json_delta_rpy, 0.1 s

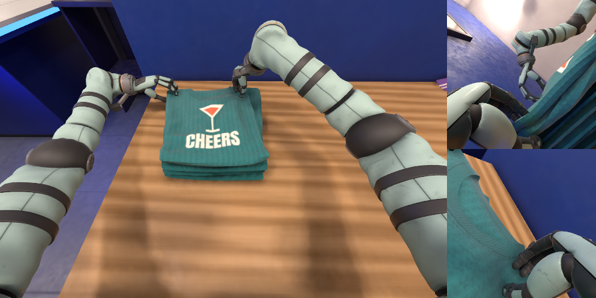R 718 -55 898, 0 0 -100, 93 38 0, 20, tips 13 24 105, 18 56 105, 3 56 105. L 700 179 892, 10 -70 -71, -10 70 -71, 26, tips 13 -22 104, 18 -59 105, 4 -62 105. Base. Head 0 36. Camera 233 1 1217, 60 0 -80, 0 -100 0

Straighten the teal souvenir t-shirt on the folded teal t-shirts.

{"right": {"grip": 0.26}, "left": {"position": {"x": -0.4, "y": -1.6, "z": 0.9}, "grip": 0.00, "thumb": {"thumb_x": 1.7, "thumb_y": -14.8, "thumb_z": -6.1}, "index": {"index_x": -1.0, "index_y": 9.9, "index_z": -3.6}, "middle": {"middle_x": 0.0, "middle_y": 6.1, "middle_z": -0.8}}}
